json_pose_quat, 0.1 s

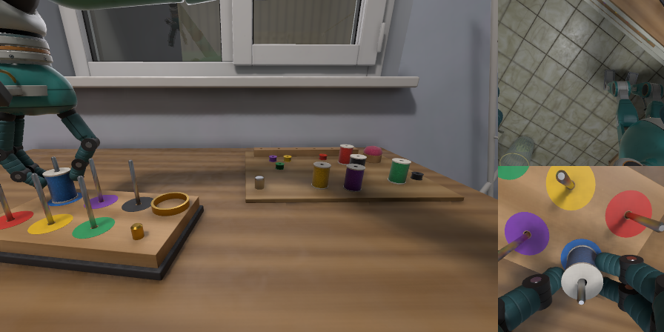R 581 13 72, 0 0 -100, 22 98 0, 24, tips 0 -21 145, 12 19 146, -12 19 146. L 369 379 480, 0 0 -100, 0 -100 0, 126, tips 0 75 145, 12 -74 147, -12 -74 147. Base. Head -34 20. Camera 173 -52 193, 78 -53 -34, -56 -83 0
{"right": {"position": [0.581, 0.013, 0.072], "rotation": [0.001, 0.109, 0.994, -0.002], "gripper": 0.024, "thumb": [0.000, -0.021, 0.145], "index": [0.012, 0.019, 0.146], "middle": [-0.012, 0.019, 0.146]}, "left": {"position": [0.369, 0.379, 0.480], "rotation": [0.000, -1.000, 0.000, 0.001], "gripper": 0.126, "thumb": [0.000, 0.075, 0.145], "index": [0.012, -0.074, 0.147], "middle": [-0.012, -0.074, 0.147]}, "base": [0.000, 0.000, 0.000], "head": [-0.593, 0.347]}

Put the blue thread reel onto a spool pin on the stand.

{"right": {"position": [0.581, 0.013, 0.071], "rotation": [0.001, 0.109, 0.994, -0.001], "gripper": 0.025, "thumb": [0.000, -0.023, 0.145], "index": [0.012, 0.021, 0.146], "middle": [-0.012, 0.021, 0.146]}, "head": [-0.591, 0.347]}
